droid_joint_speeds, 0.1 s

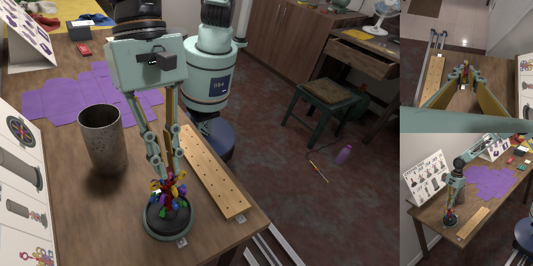R joints 45 35 94 31 36 -68, 739 -574 201, 43 0 -90, 0 -100 0, 14. Torso joints 33. Base. Camera 1030 -699 579, -61 42 -67, 49 87 8

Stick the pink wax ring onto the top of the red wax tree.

[0.00, -0.01, 0.01, 0.00, 0.00, 0.00, 0.85, 0.000, 0.000, 0.000, 0.00]
